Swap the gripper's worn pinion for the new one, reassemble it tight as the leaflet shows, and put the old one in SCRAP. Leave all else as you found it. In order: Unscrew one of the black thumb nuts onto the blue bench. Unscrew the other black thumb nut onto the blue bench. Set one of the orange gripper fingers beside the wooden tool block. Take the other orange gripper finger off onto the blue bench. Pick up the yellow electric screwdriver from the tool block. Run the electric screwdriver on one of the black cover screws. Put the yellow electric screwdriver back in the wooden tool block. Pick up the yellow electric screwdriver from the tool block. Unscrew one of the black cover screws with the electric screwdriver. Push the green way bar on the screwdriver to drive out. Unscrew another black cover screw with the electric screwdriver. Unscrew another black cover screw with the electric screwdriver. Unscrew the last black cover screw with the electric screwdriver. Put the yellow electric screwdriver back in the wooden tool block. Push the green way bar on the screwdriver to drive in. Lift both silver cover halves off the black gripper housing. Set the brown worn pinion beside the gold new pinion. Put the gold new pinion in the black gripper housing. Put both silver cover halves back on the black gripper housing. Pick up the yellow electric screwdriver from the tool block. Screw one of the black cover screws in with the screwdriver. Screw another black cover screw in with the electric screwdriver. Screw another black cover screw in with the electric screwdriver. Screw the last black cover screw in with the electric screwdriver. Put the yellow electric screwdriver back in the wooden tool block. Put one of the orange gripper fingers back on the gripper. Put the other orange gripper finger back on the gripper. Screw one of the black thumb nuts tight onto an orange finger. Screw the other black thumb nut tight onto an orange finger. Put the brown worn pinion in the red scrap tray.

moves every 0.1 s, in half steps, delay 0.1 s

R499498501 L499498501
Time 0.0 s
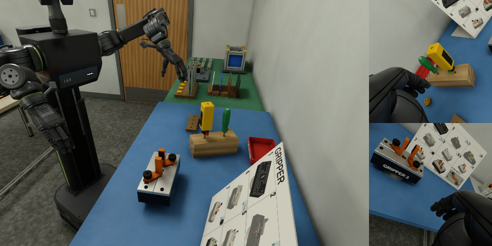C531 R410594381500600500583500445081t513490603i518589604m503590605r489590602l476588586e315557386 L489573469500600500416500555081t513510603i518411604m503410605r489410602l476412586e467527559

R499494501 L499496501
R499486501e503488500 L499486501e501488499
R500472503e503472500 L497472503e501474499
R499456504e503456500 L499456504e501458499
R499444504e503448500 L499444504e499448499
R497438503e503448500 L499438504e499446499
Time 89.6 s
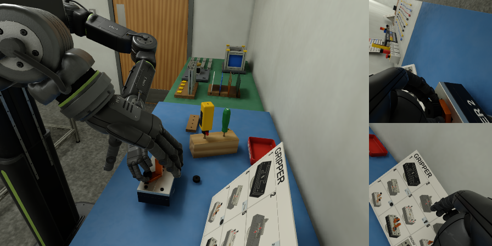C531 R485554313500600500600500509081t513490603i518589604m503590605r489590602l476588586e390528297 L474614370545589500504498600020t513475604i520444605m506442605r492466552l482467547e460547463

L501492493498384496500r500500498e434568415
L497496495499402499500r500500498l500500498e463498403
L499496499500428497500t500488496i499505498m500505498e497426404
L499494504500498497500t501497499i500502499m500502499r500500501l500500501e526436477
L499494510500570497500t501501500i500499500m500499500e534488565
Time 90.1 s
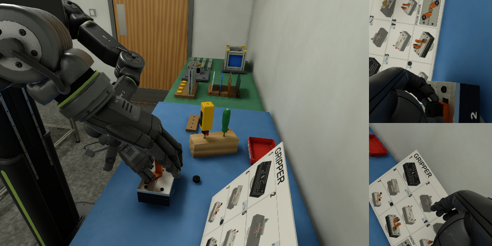C531 R485554313500600500600500509081t513490603i518589604m503590605r489590602l476588586e390528297 L474614369530590532428499570020t513475604i520444605m505442605r492466549l482466544e451554445

L497496513500622500500t501501500i500499500e540508618
L498496517499640499500t499502500i500498500m500498500e545476615
L497498516499646499500i500498500m500498500e550422576
L498498511499634501500t498499500m501503500r500500505l500501504
L502494507496588502500t499496499i499502500m501502499r500500504
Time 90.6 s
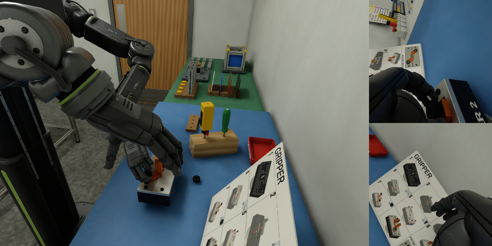C531 R485554314500600500600500509081t513490603i518589604m503590605r489590602l476588586e390528297 L474614370546589503497498600026t514478604i521441605m505439605r492466551l482466546e460547461

L504492504496530502500t500489497i499505499m500505498r500499501l500501502
L499496499499462501500t501483495i499508498m499507497r500500498l500500498
L496496496500408500500m499508498l501500498e464606498
L500494494499372499500i499506499r500500498l501499498
L502492491496362496500r500500498l501499498
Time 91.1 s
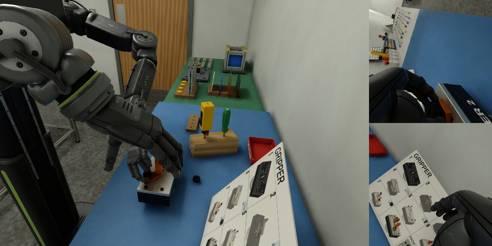C531 R485554313500600500600500509081t513490603i518589604m503590605r489590602l476588586e390528297 L474614370544590496512498599020t513475604i520443604m505441604r492466553l482467548e461545463

L501494493496374496500r500500498e433580416
L500496494498392496500i499507498r500500498l500500498e446534407
L498496496501408499500t500485495r500500498l500500498e482444388
L501494499500434497500e501410402
L504492504r500499498l500500498
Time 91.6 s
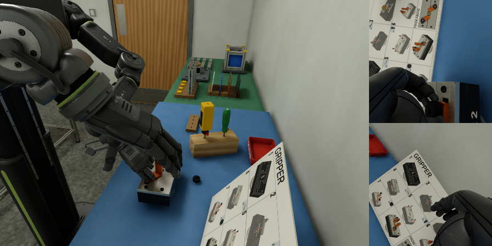C531 R485554313500600500600500509081t513490603i518589604m503590605r489590602l476588586e390528297 L474614369529589534426499567020t513475604i520443605m504441605r492466549l482466544e451551441

L503492505500486497500
hold
hold
L496496507500548500500t500488496m500507497l500499500e517520550
L495496509500598500500t500495499i499503500m500503499e529542609
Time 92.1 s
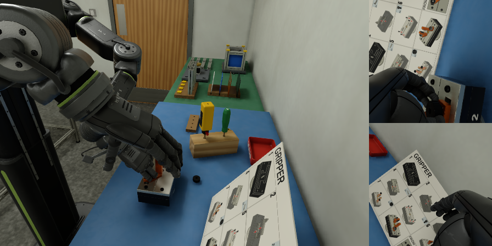C531 R485554313500600500600500509081t513490603i518589604m503590605r489590602l476588586e390528297 L474614369527589537420500559020t514475604i520443605m505441605r492465548l482466543e451547439

L497496513500632500500t499500500i500499500m500499500l500501500e539530637
L498496514499642499500t499501500l500501500e544486619
L498498514499646499500t499501500i500499500m500498500e549430584
L495498512497638500500t498499500m501501500r500501508l501501507e547380531
L501494508497594500500t499493499i499503500m501504499r500501506l501501506e531394501
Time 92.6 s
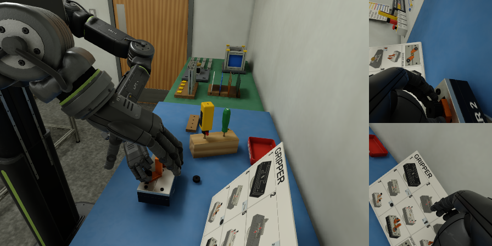C531 R485554314500600500600500509081t513490603i518589604m503590605r489590602l476588586e390528297 L474614370545589504495498600024t514477604i520441605m505440605r492465548l482466543e460547461

L504492504496538502500t500487497i499506499m500507498r499500502l500500502
L501496499499468501500t500486496i499507499m500507498r500500498l500500498e488548511
L497496495497412500500t498486496m500508498
L501494493499374499500r500500498l501499498e450618469
L505492491496360496500r500500498l501499498e437604433
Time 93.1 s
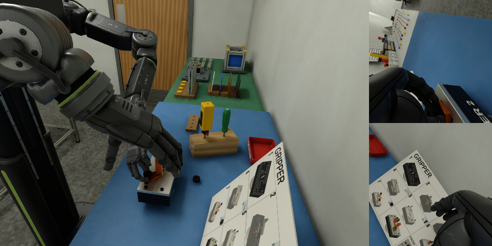C531 R485554314500600500600500509081t513490603i518589604m503590605r489590602l476588586e390528297 L473614370544590499504499600019t514474604i520445605m506441605r492467551l482467546e459549462

L507494493497372495500t500487496m499509497r500500498e433580416
L504496496498392496500r500500498l500500498e445540411
L501498499499410499500t498489496m499508497e482448391
L503496505500468497500t499495499i500502500m500504499l500499500
L502494510500544497500t501500500i500499500m501500500r500500501l500500501e533464532
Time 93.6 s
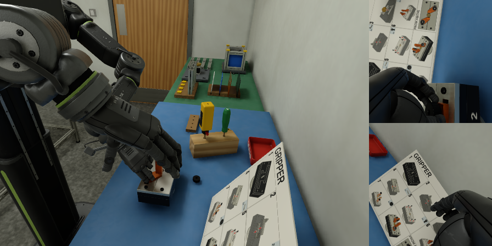C531 R484554313500600500600500509081t513490603i518589604m503590605r489590602l476588586e390528297 L473614368531590531431499572019t514474604i520444605m505441605r492466549l482467544e450556446

L498496514501606499500t501501500i500498500m501499500e539506604
L498496517500636500500t499501500i500498500m500498500
L498498517500646500500t499501500i500498500m500497500
L495500512499646501500t496500500i500501500m499502500r500500504l500501503e548390545
L498496509496610502500t497498499m499502499r500500506l500501505e536384505
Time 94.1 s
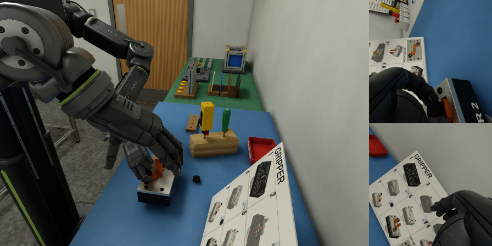C531 R485554314500600500600500509081t513490603i518589604m503590605r489590602l476588586e391528297 L474614370545589507488498599025t516477605i520441606m506439606r492466550l482467545e459549460

Lt498492498i499505499m499505499r500500504l500500504
L497494500496488502500t500486496i499506498m500506498r499499499l500499500e496520510
L493496496499426501500t500485496i499507498m500507498r500500497l501500498
L497494495497382500500l501500498e455620481
L501492493497362497500t502486496r500500498l501500498
